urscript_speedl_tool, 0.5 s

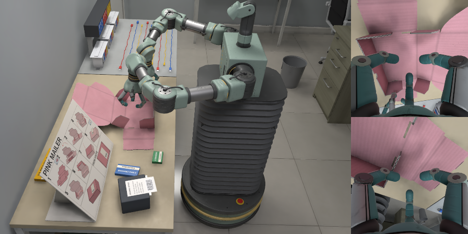R -127 1042 1511, 0 100 5, -4 -5 100, 47, tips 0 -30 131, 27 16 133, -28 16 133. L -186 993 1288, -13 99 -4, -86 -13 -49, 48, tips 0 31 133, 28 -16 133, -28 -16 133. Base. Camera 1105, 2 64 77, 100 -3 0

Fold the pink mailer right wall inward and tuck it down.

speedl(in_tool([0.000, 0.000, 0.000, 0.00, 0.00, 0.00]), a=5) # right
rq_move(168) # right
set_thumb([0.000, 0.000, 0.000]) # right
set_index([0.000, 0.000, 0.000]) # right
set_middle([0.000, 0.000, 0.000]) # right
speedl(in_tool([0.017, 0.128, -0.002, 0.28, 0.18, -1.16]), a=5) # left
rq_move(170) # left
set_thumb([0.000, 0.002, 0.000]) # left
set_index([0.000, 0.000, 0.000]) # left
set_middle([0.000, 0.000, 0.000]) # left
set_base([0.000, 0.000, 0.000])
